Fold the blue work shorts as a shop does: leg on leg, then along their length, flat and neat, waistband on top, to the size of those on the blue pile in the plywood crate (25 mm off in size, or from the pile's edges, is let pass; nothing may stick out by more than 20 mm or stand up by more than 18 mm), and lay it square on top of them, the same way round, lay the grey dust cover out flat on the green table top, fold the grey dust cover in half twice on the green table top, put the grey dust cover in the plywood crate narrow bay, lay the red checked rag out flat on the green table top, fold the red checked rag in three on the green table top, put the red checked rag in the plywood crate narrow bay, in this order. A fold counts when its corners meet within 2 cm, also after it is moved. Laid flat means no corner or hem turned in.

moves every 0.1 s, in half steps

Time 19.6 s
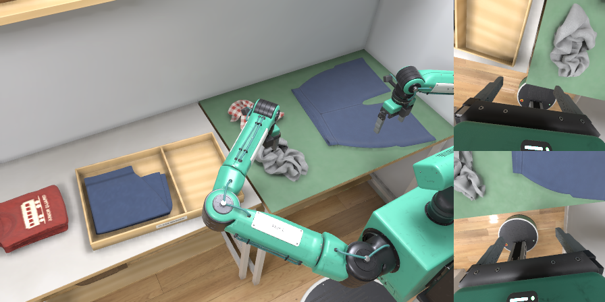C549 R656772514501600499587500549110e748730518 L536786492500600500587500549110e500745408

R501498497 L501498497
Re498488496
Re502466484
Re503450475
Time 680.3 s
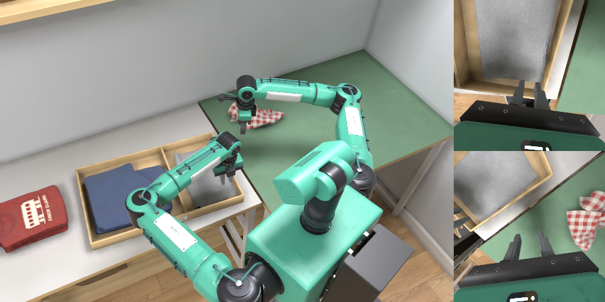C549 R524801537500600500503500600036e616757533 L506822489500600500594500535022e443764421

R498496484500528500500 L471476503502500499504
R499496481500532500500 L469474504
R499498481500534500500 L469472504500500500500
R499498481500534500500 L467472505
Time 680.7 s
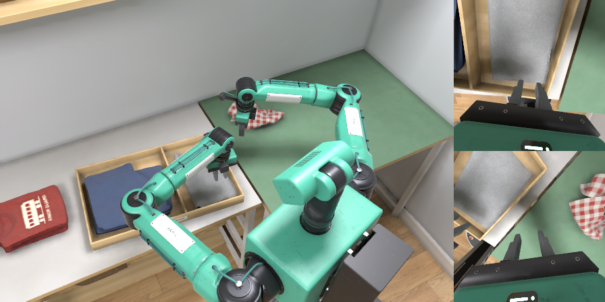C549 R524801534500600500522500598036e616757533 L500818490500600500594500535026e441761419

R499498481500532500500 L469472504500500500505
R498498479500532500500 L467474505
R498498479500534500500 L467472505
R499498481500534500500 L467472503
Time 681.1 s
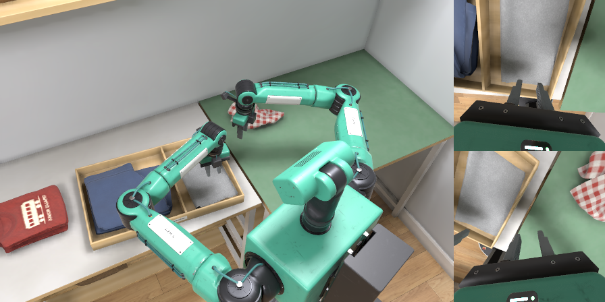C549 R523801530500600500547500588036e615757533 L493812492500600500594500535031e438759417

R499498481500532500500 L469472504500500500504
R499498483500528500500 L473476503
R498498486500526500500 L476480504
R499498487500520500500e494492502 L481484501
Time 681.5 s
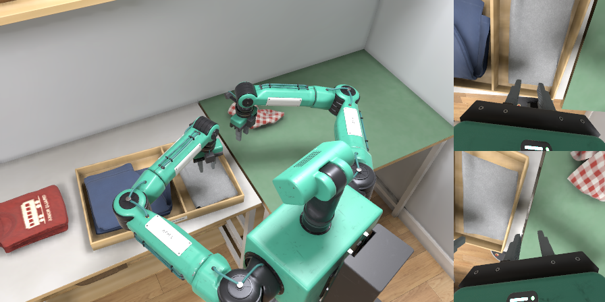C549 R523801527500600500565500576036e615758534 L487807493500600500594500535035e437756415

R498498490500514500500 L487488499e499488498
Re496496500 L493492499
R500494496
hold
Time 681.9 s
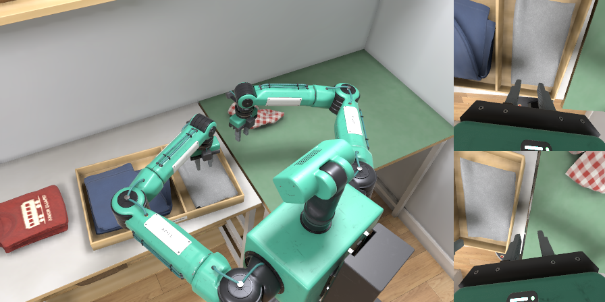C549 R523801526500600500570500572036e615756534 L485805493500600500593500535035e436754415

hold
hold
hold
L500496496
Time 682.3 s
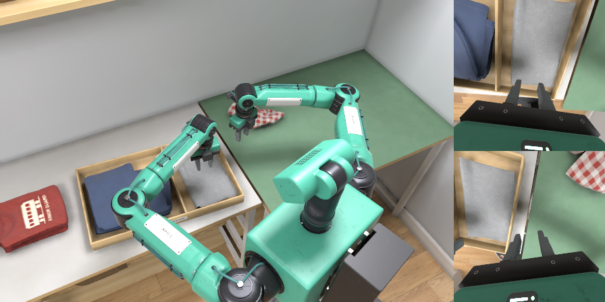C549 R523801526500600500570500572036e615756534 L485806494500600500594500535035e436754415

R499496498 L500496496
hold
hold
hold
B500497499
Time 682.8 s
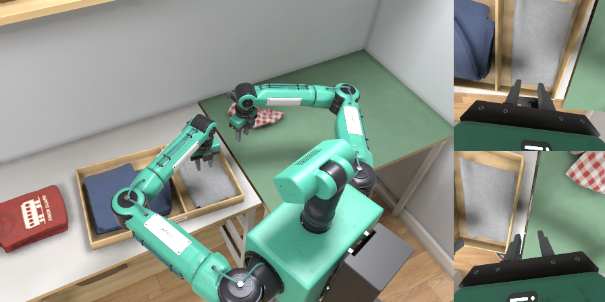C549 R523801527500600500570500572036e615756534 L485805493500600500594500535035e436754415

B499489496
B497478492
B496466487
B494454483
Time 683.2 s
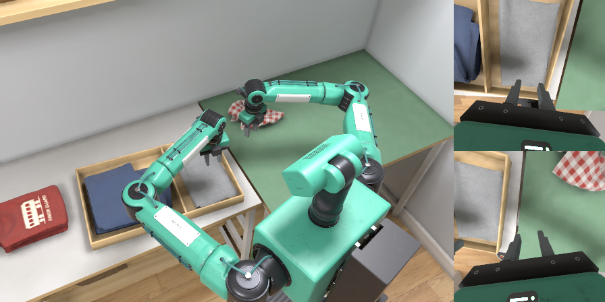C549 R535800534500600500572500570036e625756537 L496805501501600500594499533035e443754422

B493445479
R507500501 B492439477
B492435475
B491433474
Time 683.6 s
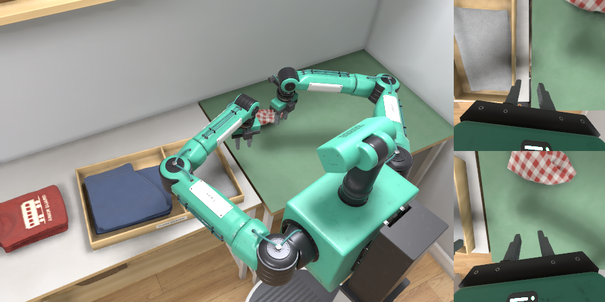C549 R568801551500600500576500565036e656756548 L527806522500600500596500526035e467754445

B491433474
B492435475
B493441477
B493447479
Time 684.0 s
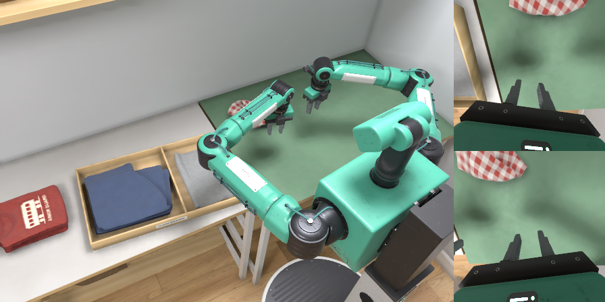C549 R598801565499600500580501560036e690756557 L556805538500600500598500520035e494754468

B494456483
B496468488
B498479492
B500490496
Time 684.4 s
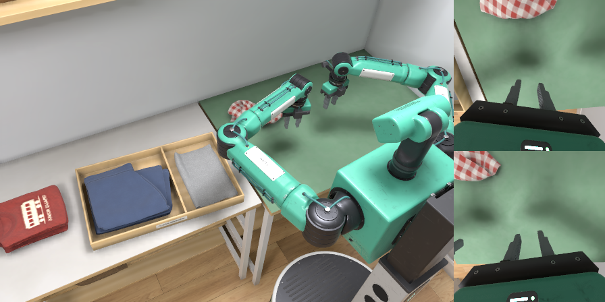C549 R618801572500600500582501557036e708756561 L574805547500600500599500516035e509754479

B505493496
B515486493
B526475488
B535465484
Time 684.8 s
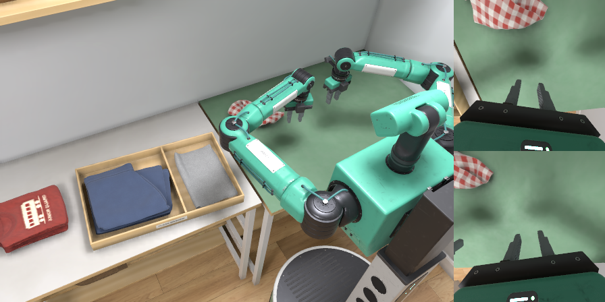C549 R623800581500600500584500555036e713756567 L579805558501600500599499514035e513754489

B540459481
B543456480
B542458480
B538463481
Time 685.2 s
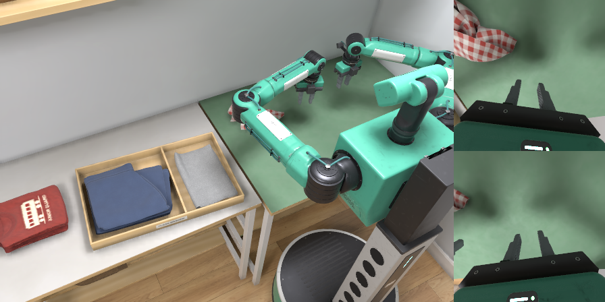C549 R640801607500600500587501550036e728756586 L594806586500600499600500508035e524754520

R497494493 B531469485
B522478489
B511489495
hold
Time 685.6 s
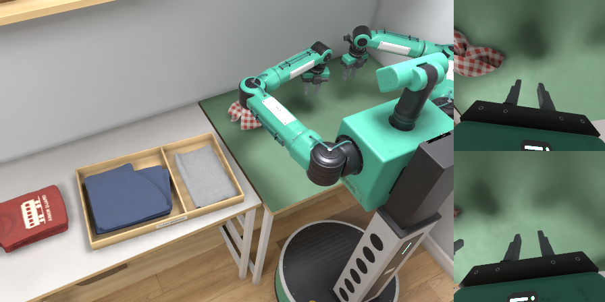C549 R648801618500600500588501547036e737756596 L601806598500600499600500505035e530754537

hold
hold
hold
hold
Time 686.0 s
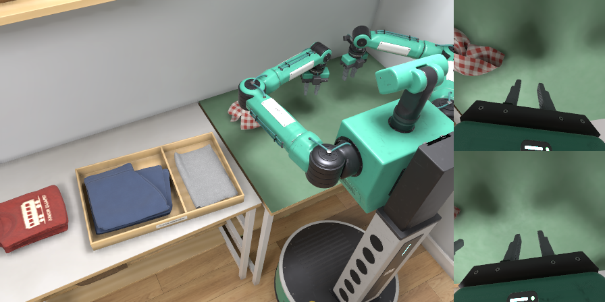C549 R647801617500600500588500547036e737756596 L601806597500600500600500505035e530754537

hold
hold
R483502490502498499500 L482498494502498499500
R468508485502496499500 L463502494503496501500
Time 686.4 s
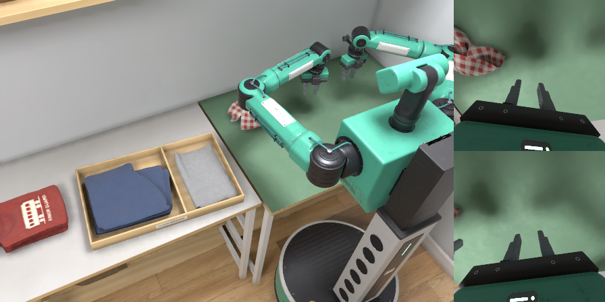C549 R645801616500600500588500548036e736757596 L599806597500600500600500506035e529754536

R444514475503492501500 L434506493505494502500
R427518470503490501500 L414506490505494502500
R419522466503490501500 L407506489505492502500
R418522465503488501500 L406506487505492502500e441500453
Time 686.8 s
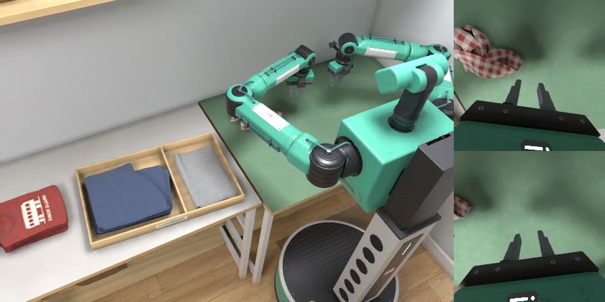C549 R631806611499600502584500554036e725759600 L582807595499600504599501511035e519755529

R421522466504488500500e428510519 L407506489507492501500e444498449
R421522466504488500500e424504516 L405504490507492501500
R419518466503490503500e423504512 L407504489507492501500
R420526464503490501500e421518509 L406512487506492504500
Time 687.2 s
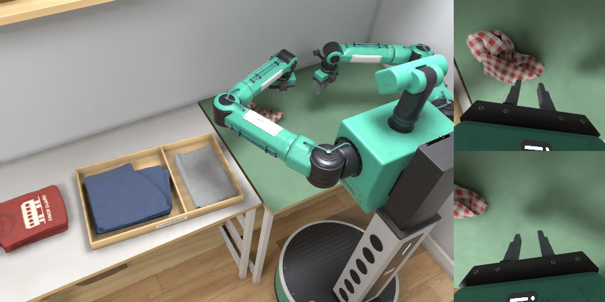C549 R614811604498600504580499561036e709761604 L562809593497600509599501517035e507755517

R422520468503490501500e422514504 L407506491506492504500
R422520468505488502500e421512502 L409504490505492502500
R421524466505488502500e420514501 L408506488505492502500
R423522467503488501500 L409508490505492502500
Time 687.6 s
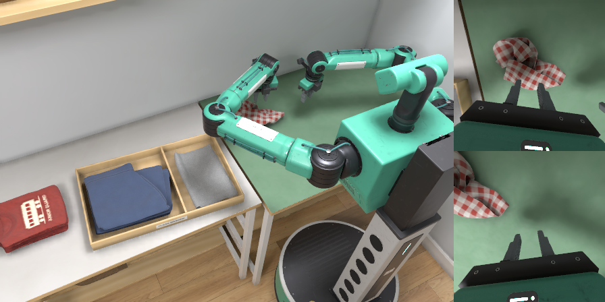C549 R599815598498600506575497566036e693764604 L545811591495599512598502522035e498755506

R430516473503490501500 L416502491505492502500
R439516473503492501500 L429504490505494502500
R457512479503494501500 L448504494505496502500
R470508486501496502500 L464502496503496503500
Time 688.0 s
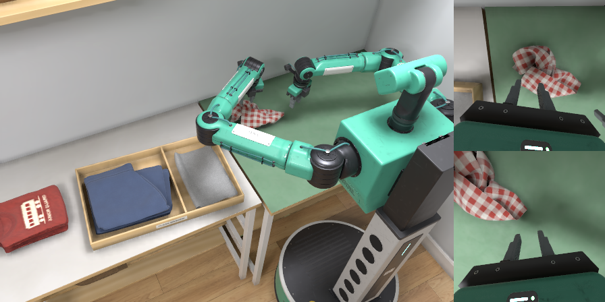C549 R585819592497600508570496571036e679766603 L528812589493599516596502527035e493756497

R486504493501498502500 L484500498
L497498499
hold
hold
hold
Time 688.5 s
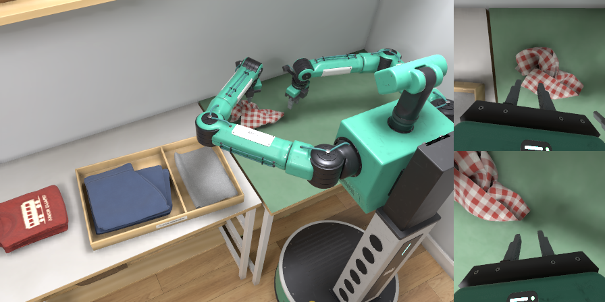C549 R584819592496600508570497571036e678767602 L527812589492598516596503527035e493757496

hold
R504498500 L504498500
R507500501
L504498500
hold
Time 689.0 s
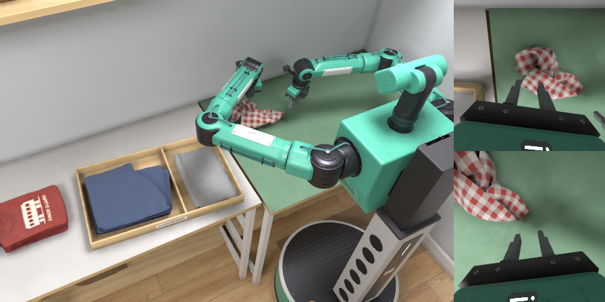C549 R585820592496600508570497571036e678767602 L527812590492598516596503527035e493757497

hold
hold
R499496498500498500500 L499500498501500493500
R497494499501494502500 L497504497501502487500
R495492498499490503500 L490508496502504478500
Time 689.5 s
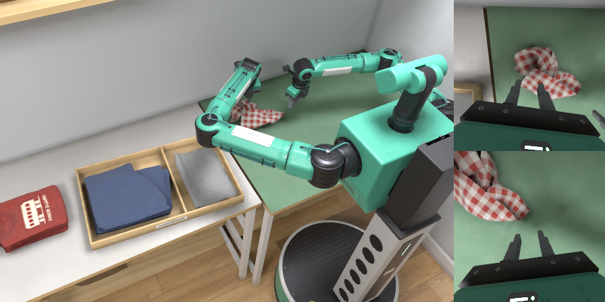C549 R584819592496600508569497573036e678767602 L527813589497599516596499527035e492758495

R493492499499488503500 L489510494504504472503e488518470
R493490499499488503500 L486512493504502468500e489520468
R492490497499488503500 L486512493504504468500e490524472
R492490497500488504500 L486514493503504466500e493528473
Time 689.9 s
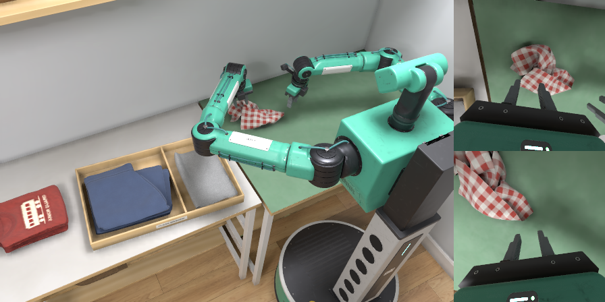C549 R583818592494600507563499578036e678765602 L524815589516597518595480525038e490761488

R492492497500488504500 L486514493503504466500
R491488499499486503500 L485508495505504465500
R492492497497486503500 L488510492504504468500
R492490497497488503500 L486510493504504468500
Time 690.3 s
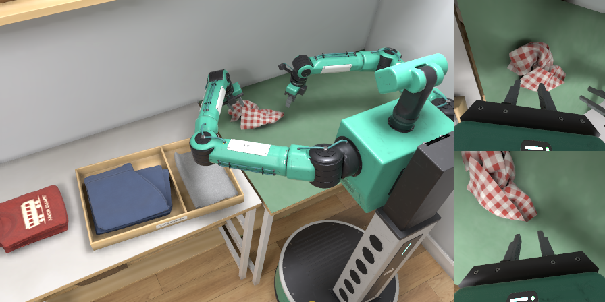C549 R580816592490599505554501584036e677765602 L520818587542588520587454520038e489768483

R495490498499488503500 L486510493504504468500
R493490499499486503500 L486510493503504466500
R493490499500488504500 L486508493504504468500
R493492499500490504500 L486506493503504471500
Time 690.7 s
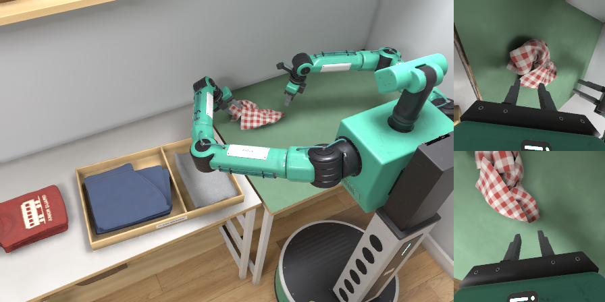C549 R578814591488599503547503588036e677765602 L517821586562575521574435516038e490774481

R495492498499490503500 L489506494503502475500
R497494497498492501500 L493504494501502480500
R499496498499494503500 L496502495501502487500
hold
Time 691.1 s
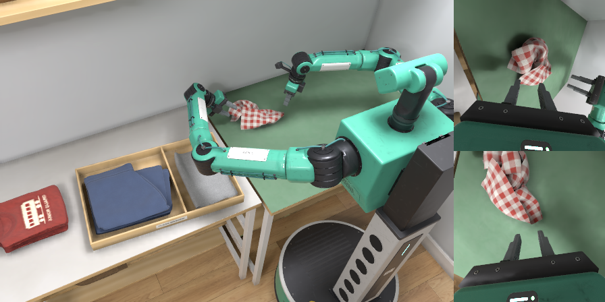C549 R577813591486599501541505591036e676765602 L515822585573565521563424514038e491778482

hold
L503496501500500500500
hold
hold
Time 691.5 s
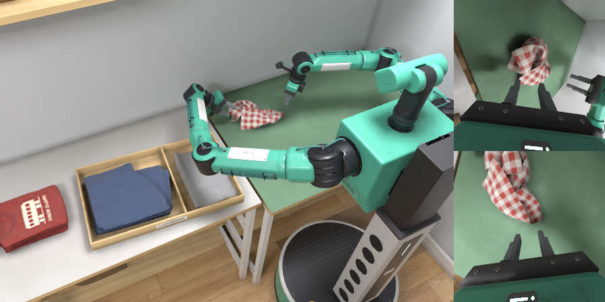C549 R577814591486599501541505591036e677765602 L514822585574564521563423514038e491779482

R494498502502494499500
R484496504502488499500
R469498509503480501500
R457498511503472501503
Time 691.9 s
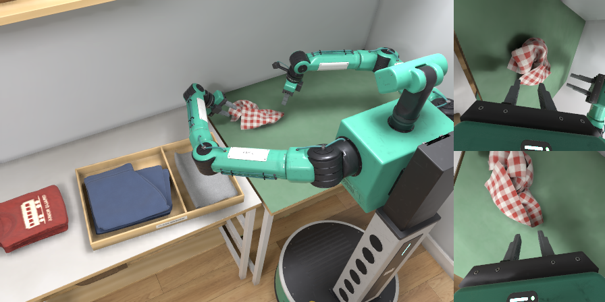C549 R573813592486599501533504594036e673765602 L514822585574564521563423514038e491779482

R451500512503470503500
R448498511505470502500
R447500509505470502500
R445500508505468502500
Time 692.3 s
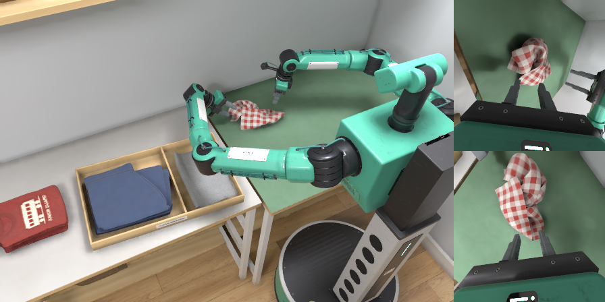C549 R562814595485599500512501599039e663764599 L514822585574564521563423514038e491779482

R444502506503470503500e444492480
R442500507503470503500
R441500505505470502503
R438502502505468502500
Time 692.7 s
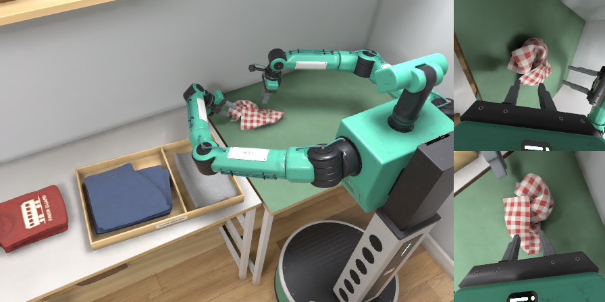C549 R549814596484599499489499599042e651763594 L514822585574564521563423514038e491779482

R438506502505470502500
R438510502503472501500
R444522500503474501500
R449532497503478501500
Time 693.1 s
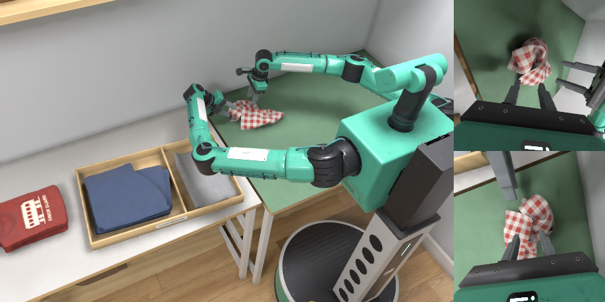C549 R536817597483599497469497595042e638763586 L514822585574564521563423514038e491778482

R460532497503484501500
R471522497501488502500
R486512497
hold
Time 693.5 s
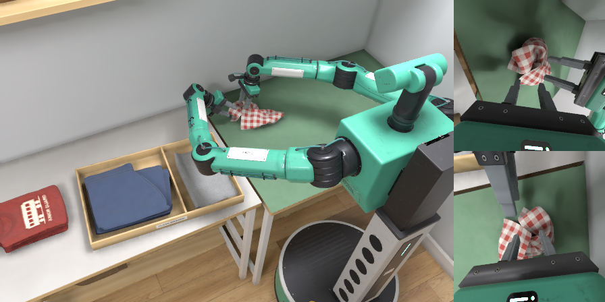C549 R529823596483599496460497592042e629765579 L514822585574564521563423514038e491778482

hold
hold
hold
R506508498
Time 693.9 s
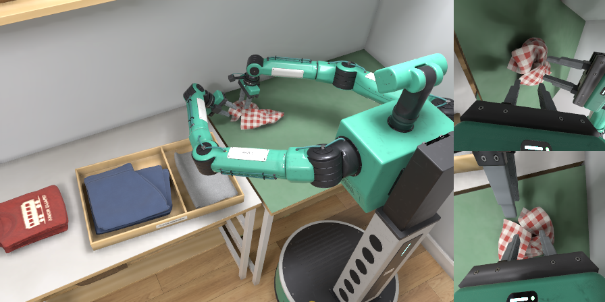C549 R529823596483598497460496592042e630765579 L514822585574564521563423514038e491778482

R507518497
R509524496
R509522496
R507520497
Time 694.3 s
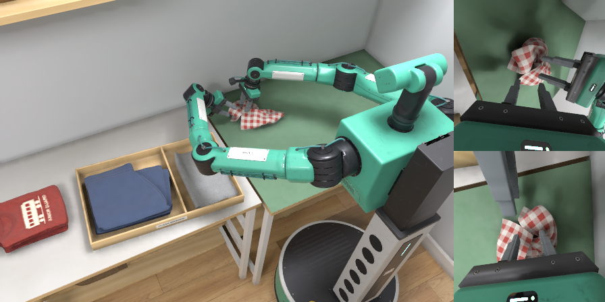C549 R530828596483598497460496592042e631768579 L514822585574564521563423514038e491779482

R504518498
R502516499
R503512497500500500493
R505506496
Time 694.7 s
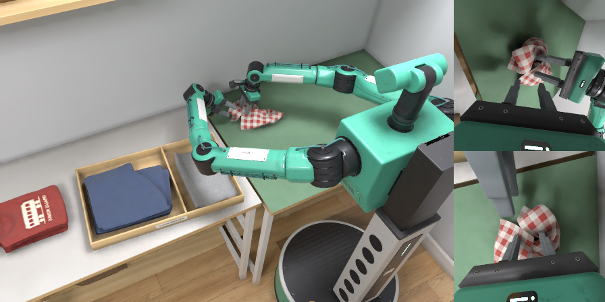C549 R530832596483599497460496592035e630770579 L514822585574564521563423514038e491779482

R505500496500500500492
R505498496
R504498494501500502493
R506498493
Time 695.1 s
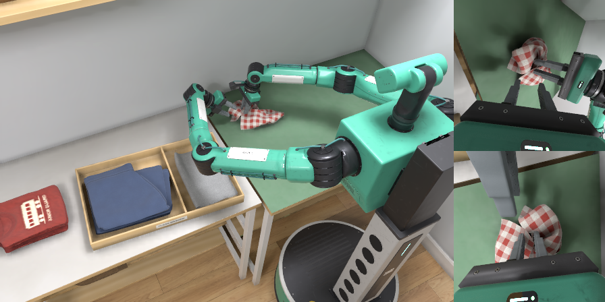C549 R530832595483598497460496592020e631771579 L514822585574564521563423514038e491779482

R507496495500500500493
R505496496
R505496496500500500495e495494498
R504498494
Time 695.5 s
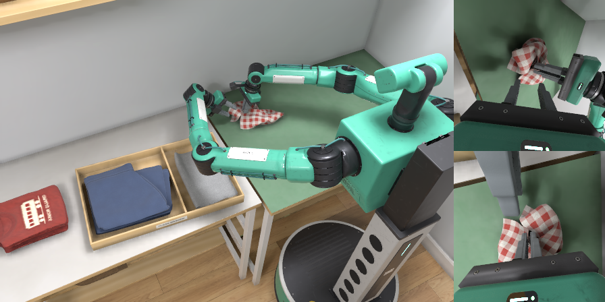C549 R530832594483598497460496592006e632770580 L514822585574564521563423514038e491779482

R505498496
hold
hold
R504496498500500500497
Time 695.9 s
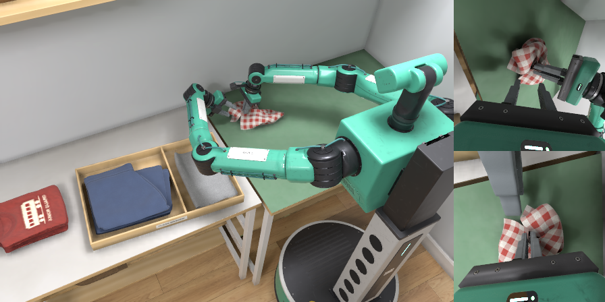C549 R531832594483598497460496592006e632770580 L514822585574564521563423514038e491779482

hold
R504494498
hold
R503496497
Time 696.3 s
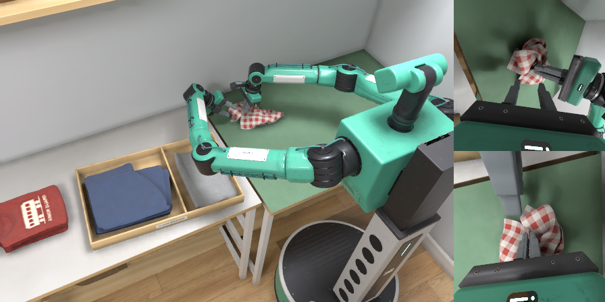C549 R531832594483598497460496592003e632770580 L514822585574564521563423514038e491779482

hold
hold
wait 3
R506486493
R510472487
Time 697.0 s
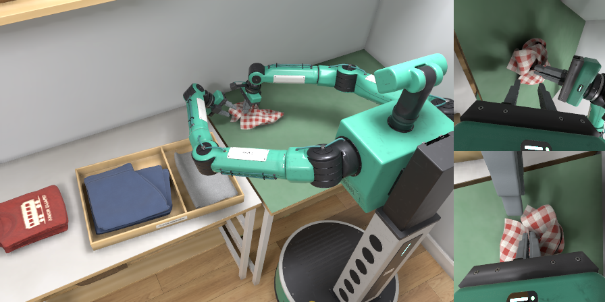C549 R531831593483598497460496592003e632770581 L514822585574564521563423514038e491779482

R514456481
R518450471
R524452464500500496500
R528458458501498493500
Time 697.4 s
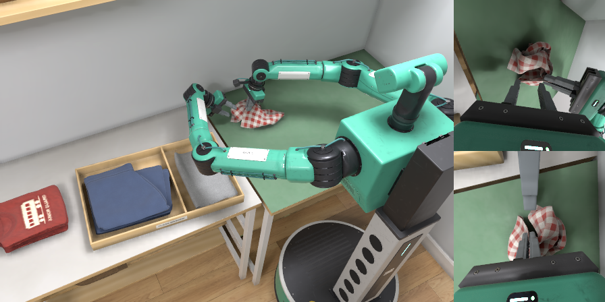C549 R534822588484599497460496592003e636766584 L514822585574564521563423514038e491779482

R533464454502498490500e509476511
R538470450502498490500e509478511 Le500498504
R541476446502498488500
R541480448500498489500
